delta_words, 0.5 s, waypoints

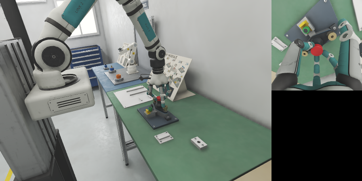R 91 410 813, 0 100 0, 93 0 37, 31, tips 0 -24 146, 89 -29 145, 14 19 146, -13 18 146, -89 -29 145. Base. Camera 515, -4 40 92, 99 11 0

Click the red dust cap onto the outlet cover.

R up 2 tipaway 0 open 13t500493500i507498496m504506500r496506500l493498496 B500500500
